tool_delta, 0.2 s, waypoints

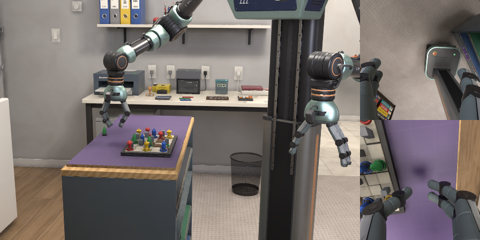R -245 373 1665, -3 100 0, -99 -3 17, 26, tips 0 -22 146, 12 21 147, -12 21 147. L 369 336 1134, 0 100 0, -74 0 67, 126, tips 0 75 145, 12 -74 147, -12 -74 147. Base. Camera 464, 0 21 98, 100 -1 0

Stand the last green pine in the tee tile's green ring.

R444542506500500512501t500500500i500501500m500499500 L500500500 B500500500
